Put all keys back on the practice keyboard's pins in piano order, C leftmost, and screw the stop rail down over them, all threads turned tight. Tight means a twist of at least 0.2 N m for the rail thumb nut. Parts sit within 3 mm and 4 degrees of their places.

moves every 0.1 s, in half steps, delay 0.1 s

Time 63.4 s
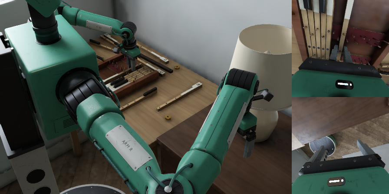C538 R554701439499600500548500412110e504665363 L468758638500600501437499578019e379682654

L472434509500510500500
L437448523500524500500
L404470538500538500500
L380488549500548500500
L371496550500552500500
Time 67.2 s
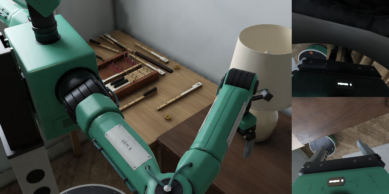C538 R554701439499600499548500412110e504665363 L361766682499600500575500566023e320649627

hold
hold
L498498499500500500478
hold
hold
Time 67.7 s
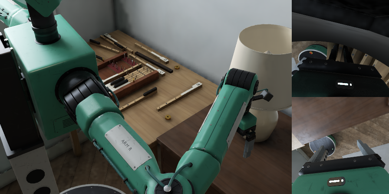C538 R554701439499600499548500412110e504665363 L361766682499600500575500566019e320649627

hold
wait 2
L500488500
L501476498
L507446495500504500500
L518418491500508500500
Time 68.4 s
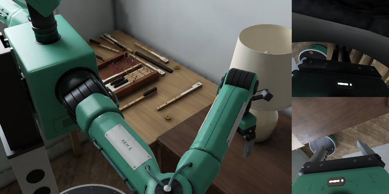C538 R554701439499600499548500412110e504665363 L361763682499600500575501566012e318647625

L548406479500522500500
L581412468498538499500e492492488
L608440459497548500500e507510511
L623468453500554500500e523522532
L629488450500558500500
